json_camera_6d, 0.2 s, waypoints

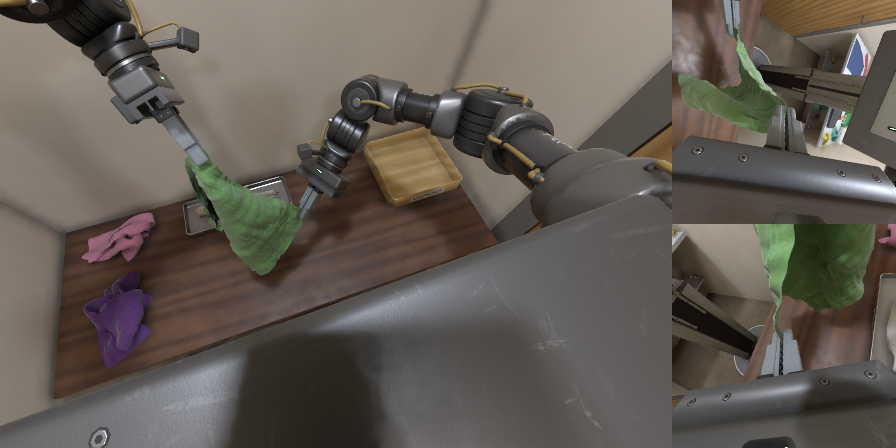R -78 -27 687, -50 82 28, -73 -57 37, 2. L -207 -103 446, 45 76 46, 28 37 -89, 2. Base. Camera 818, 0 -46 -89
{"right": {"position": [-0.078, -0.027, 0.687], "rotation": [-0.461, 0.017, -0.887, -0.732, -0.572, 0.370], "gripper": 0.002}, "left": {"position": [-0.207, -0.103, 0.446], "rotation": [0.845, -0.532, 0.051, 0.284, 0.365, -0.887], "gripper": 0.002}, "base": [0.000, 0.000, 0.000]}

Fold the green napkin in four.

{"right": {"position": [-0.067, -0.054, 0.679], "rotation": [-0.543, 0.070, -0.837, -0.684, -0.615, 0.392], "gripper": 0.002}, "left": {"position": [-0.226, -0.108, 0.453], "rotation": [0.814, -0.579, -0.045, 0.271, 0.448, -0.852], "gripper": 0.003}, "base": [0.000, 0.000, 0.000]}
